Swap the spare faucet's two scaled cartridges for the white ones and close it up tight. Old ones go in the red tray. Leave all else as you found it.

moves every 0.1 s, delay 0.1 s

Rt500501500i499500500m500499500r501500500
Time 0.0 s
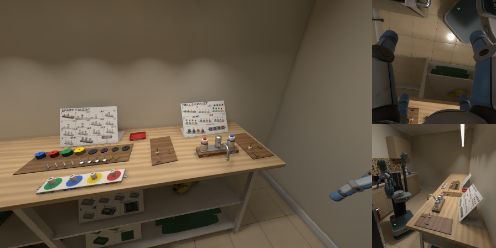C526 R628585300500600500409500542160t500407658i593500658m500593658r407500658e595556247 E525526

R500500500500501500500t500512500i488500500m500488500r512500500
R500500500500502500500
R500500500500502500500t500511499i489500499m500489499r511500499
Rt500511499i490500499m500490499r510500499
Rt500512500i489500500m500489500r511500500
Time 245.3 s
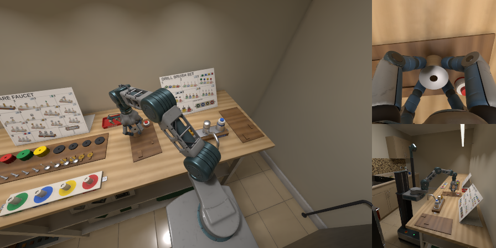C547 R420652380500600501547499588043t500468656i531500657m500530657r469500657e476569338 E484547

R521458499e522486496
R533463499499501500500e531482495
R542471498e536480492
R547479497e540480490
R550483497
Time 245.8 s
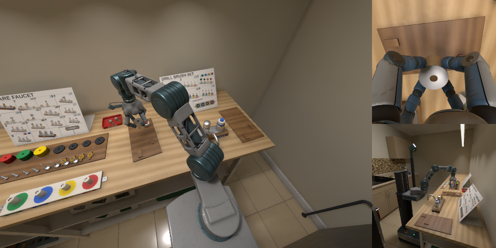C547 R432633379499600500547500588043t500468656i531500657m500530657r469500657e489561334 E484547

R552486497
R552489497
R552492497
R553494497
R553495497
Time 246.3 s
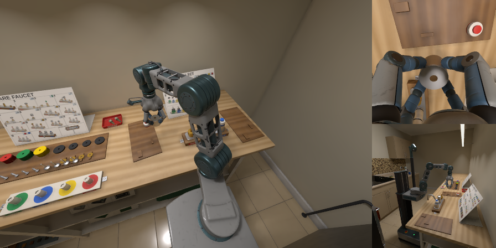C547 R459626378499600500547500588043t500468656i531500657m500530657r469500657e511552328 E484547

R553496496
R552498496
R552500497
R552502497
R551504497
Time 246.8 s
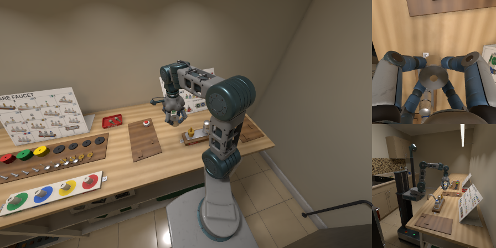C547 R487624376499600500547500588043t500468656i531500657m500530657r469500657e530549319 E484547

R545509497e525499489
R536514498
R520519499
R506523500
R500524500
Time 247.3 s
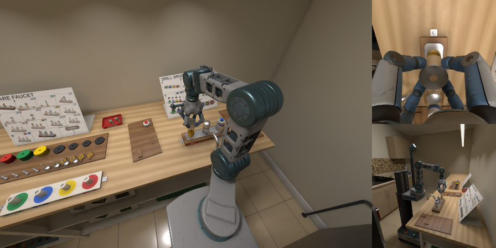C547 R507630375499600500547500588043t500468656i531500657m500530657r469500657e540548313 E484547

R500521500
R500512500
hold
hold
hold
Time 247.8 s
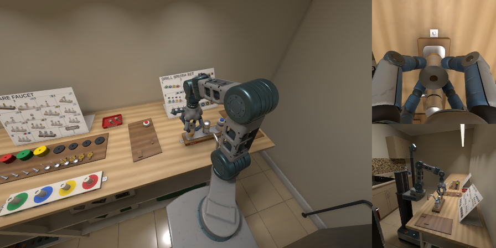C547 R507639375500600500547500588043t500468656i531500657m500530657r469500657e540548316 E484547

R500500500
R500501500
R500507500
R500513501
R500513501
R500509500
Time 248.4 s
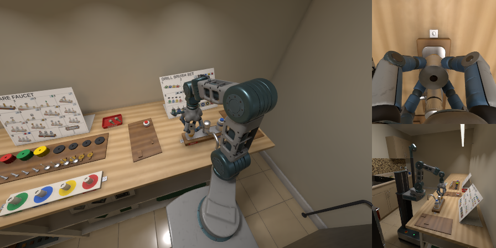C547 R507642375500600500547500588043t500468656i531500657m500530657r469500657e539549317 E484547

R500504500
R500501500
hold
hold
R500509500
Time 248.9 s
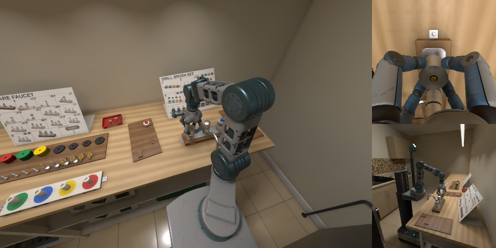C547 R507644375500600500547500588043t500468656i531500657m500530657r469500657e538549318 E484547

R500518500
R500516500
R500509500
hold
Rt500522491r538500478
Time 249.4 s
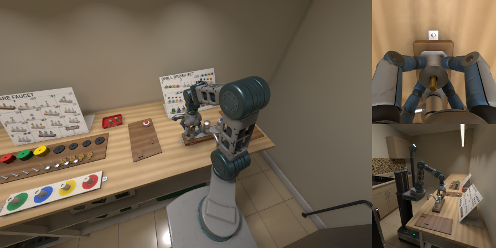C547 R507650375500600500547500588043t500468656i531500657m500530657r469500657e537549320 E484547

hold
hold
R500501500500501500500t500512496i480500492m500480492r521500491
R500501500500502500500t500500499i499500500m500501500r499500500
R500500500500503500500t500498500i502500500m500502500r498500500
R501500500500504500500t500496500i504500500m500504500r496500500
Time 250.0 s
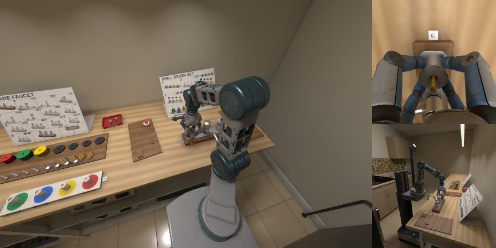C547 R507650375500600500548500587045t500467657i532500657m500531657r468500657e537549320 E484547

R501497500t500493501i508500500m500508500r492500500
R500492500t500493501i508500500m500509500r492500500
R500486500500497500500t500497501i505500500m500506500r495500500
R500481500500495500500t500499500
R500473500500496500500
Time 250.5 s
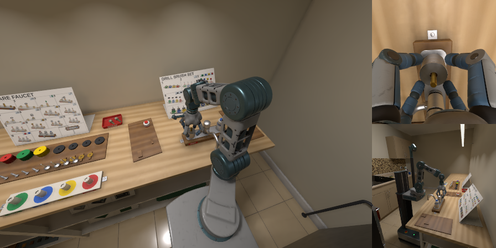C547 R507647375500600500550500587062t500459657i541500658m500541657r459500658e538549319 E484547

R497468501
R486472505
R473481510
R459489515
R452494518
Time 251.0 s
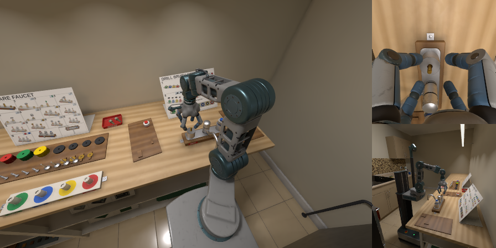C547 R500633378500600500547500588063t500459657i541500658m500541657r459500658e533549319 E484547

R449497519
R448499519
R448501519
R448503519
R449505519
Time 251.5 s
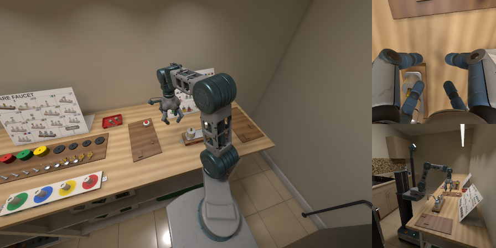C547 R476632387500600500547500588063t500459657i541500658m500541657r459500658e517552331 E484547

R449507519
R450509519
R450511519
R451515519
R453519518
